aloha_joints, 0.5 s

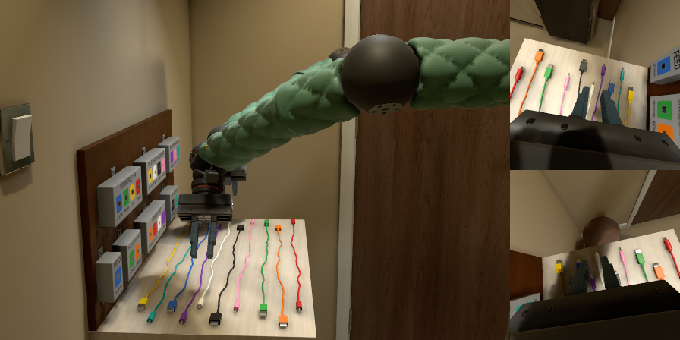R joints 93 35 -114 81 -109 95 -40, 900 -348 907, -1 -60 -80, -100 2 0, 24. L joints 93 20 -116 76 77 -96 146, 910 175 907, 2 60 -80, 100 -3 0, 22. Torso joints 715. Base. Camera 759 1258 1300, 4 -98 -20, -100 -4 0
[1.625, 0.354, -2.027, 1.330, 1.340, -1.680, 2.543, 0.20, 1.616, 0.606, -1.996, 1.418, -1.908, 1.658, -0.699, 0.22, 0.715, 0.000, 0.000, 0.000]

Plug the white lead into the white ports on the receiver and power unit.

[1.603, 0.358, -2.029, 1.316, 1.328, -1.669, 2.544, 0.20, 1.595, 0.610, -2.002, 1.402, -1.919, 1.637, -0.701, 0.22, 0.715, 0.000, 0.000, 0.000]
